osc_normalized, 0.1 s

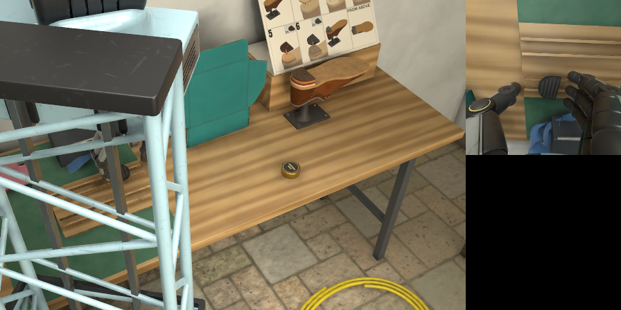R 488 164 71, 0 0 -100, -61 79 0, 86, tips 0 -56 176, 30 54 178, 0 54 178, -30 54 178. Base. Camera -554 -277 1095, 73 10 -67, 16 -99 2

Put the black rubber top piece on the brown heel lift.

[0.004, 0.033, -0.033, 0.000, 0.000, 0.000, -0.14, 0.000, 0.000, 0.000, 0.000, 0.000, 0.000, 0.000, 0.000, 0.000, 0.000, 0.000, 0.000, 0.000, 0.000, 0.000]
